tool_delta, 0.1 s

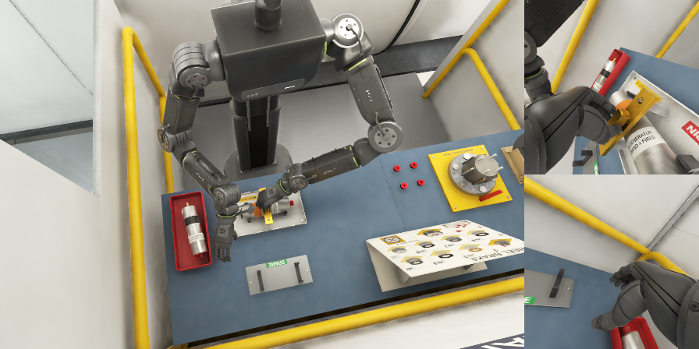R -97 1046 143, 13 95 -28, -27 -24 -93, 65, tips 13 1 105, 17 79 106, 3 79 106, -10 79 102, -23 79 90. L 21 1104 313, -5 96 -26, 98 9 17, 9, tips 12 -29 103, 20 -51 105, 5 -51 105, -8 -36 47, -18 -36 43. Base. Camera 1197, 1 93 37, 100 -1 0

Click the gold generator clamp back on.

R500501500500500500501t500500500i500500500m500500500r500500500l500500500 L499499496500500500491t507460474i496523489m499520489r500500499l500500500 B500500500
